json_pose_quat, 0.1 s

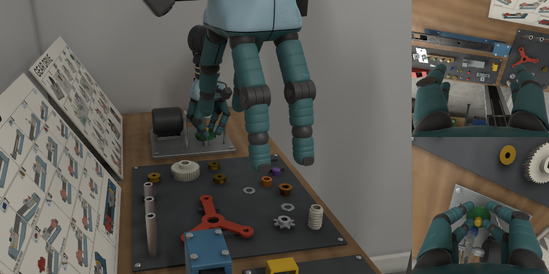R 342 -412 913, 0 0 -100, 96 27 0, 20, tips 18 -18 131, 19 18 131, -19 10 131, -19 -19 134. L 489 163 1156, 0 0 -100, 0 -100 0, 112, tips 19 66 131, 19 -66 131, -19 -66 131, -19 66 131. Base. Camera 627 473 1286, -28 -88 -39, -95 31 -2
{"right": {"position": [0.342, -0.412, 0.913], "rotation": [0.000, -0.605, -0.796, 0.000], "gripper": 0.020, "thumb": [0.018, -0.018, 0.131], "index": [0.019, 0.018, 0.131], "middle": [-0.019, 0.010, 0.131], "ring": [-0.019, -0.019, 0.134]}, "left": {"position": [0.489, 0.163, 1.156], "rotation": [0.000, -1.000, 0.000, 0.001], "gripper": 0.112, "thumb": [0.019, 0.066, 0.131], "index": [0.019, -0.066, 0.131], "middle": [-0.019, -0.066, 0.131], "ring": [-0.019, 0.066, 0.131]}, "base": [0.000, 0.000, 0.000]}

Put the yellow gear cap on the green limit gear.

{"right": {"position": [0.342, -0.412, 0.911], "rotation": [0.000, -0.605, -0.796, -0.002], "index": [0.019, 0.018, 0.132], "middle": [-0.019, 0.010, 0.132], "ring": [-0.019, -0.016, 0.133]}, "left": {"rotation": [0.000, -1.000, 0.000, 0.000]}}
